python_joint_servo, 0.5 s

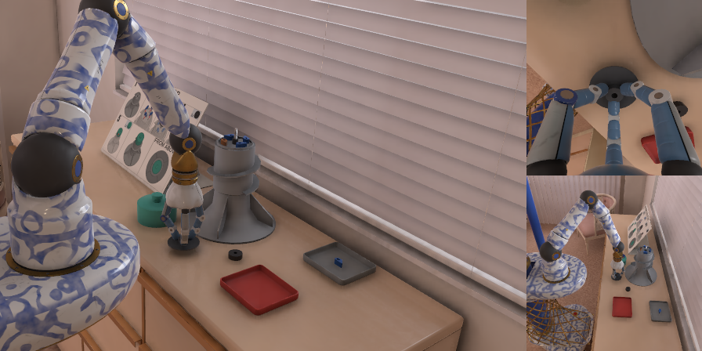R joints -47 45 -30 120 48 28 39, 421 146 35, 0 -1 -100, 53 -85 0, 19, tips 0 -18 146, 16 9 146, -14 8 146. Torso joints 533. Base. Camera -245 -929 741, 59 71 -39, 78 -62 7
arm.servo_j([-0.825, 0.785, -0.516, 2.088, 0.830, 0.487, 0.683])
arm.gripper.move(0.019)
arm.move_thumb(0.000, -0.018, 0.146)
arm.move_index(0.016, 0.009, 0.146)
arm.move_middle(-0.014, 0.008, 0.146)
torso.move(0.533)
base.move(0.000, 0.000, 0.000)

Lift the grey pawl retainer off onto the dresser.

arm.servo_j([-0.776, 0.824, -0.461, 2.080, 0.892, 0.441, 0.574])
arm.gripper.move(0.004)
arm.move_thumb(0.000, -0.003, 0.139)
arm.move_index(-0.004, -0.001, 0.135)
arm.move_middle(0.006, -0.003, 0.134)
